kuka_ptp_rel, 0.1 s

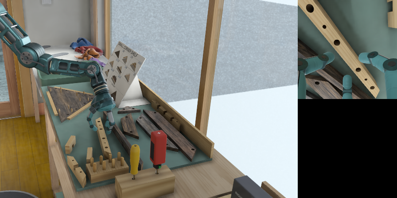R joints 10 33 54 -30 -60 -128, 587 -140 78, -1 1 -100, -60 80 1, 52, tips 0 -36 152, 29 17 153, -29 17 153. Torso joints 811. Base. Camera 665 -1344 725, 8 92 -39, 100 -7 4

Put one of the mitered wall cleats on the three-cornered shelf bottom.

PTP_REL {A1 0.28, A2 0.23, A3 -0.40, A4 0.78, A5 0.68, A6 -1.31}
GRIP(42.6)
SET_thumb({thumb_x 0.0, thumb_y -1.6, thumb_z 2.0})
SET_index({index_x 9.8, index_y 5.3, index_z 3.9})
SET_middle({middle_x -9.8, middle_y 5.3, middle_z 3.9})
